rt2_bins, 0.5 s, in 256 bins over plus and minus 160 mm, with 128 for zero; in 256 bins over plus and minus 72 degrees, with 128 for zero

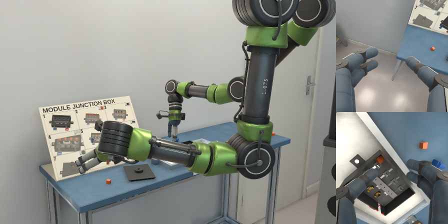R 660 -227 932, 20 -14 -97, 65 -72 24, 47, tips 0 -33 146, 12 32 146, -12 32 147. L 501 404 1053, 82 -2 -58, -3 -100 0, 45, tips 0 32 146, 12 -31 147, -12 -31 147. Base. Camera -227 1016 1434, 58 -78 -24, -80 -59 0

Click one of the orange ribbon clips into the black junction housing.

0 138 124 118 132 132 127 158 128 128 128 128 128 128 128 128 128 128 128 128 128 128 128 162 128 128 128 128 128 128 128 128 128 128 128 128
